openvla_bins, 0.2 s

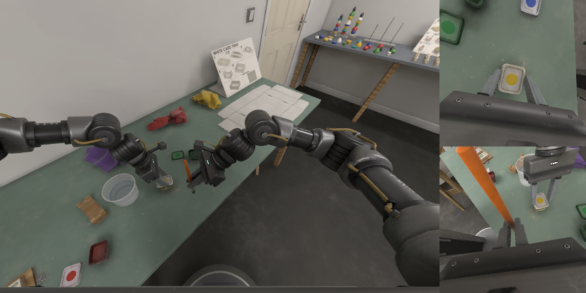R -95 120 551, -71 60 37, -26 -71 65, 10. L -223 130 670, 34 61 71, 36 62 -70, 50. Base. Head 0 48. Camera 641, 0 -67 -74

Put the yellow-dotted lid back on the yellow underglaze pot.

128 128 128 128 128 128 0 128 129 129 138 131 125 93 128 128 128 128 128
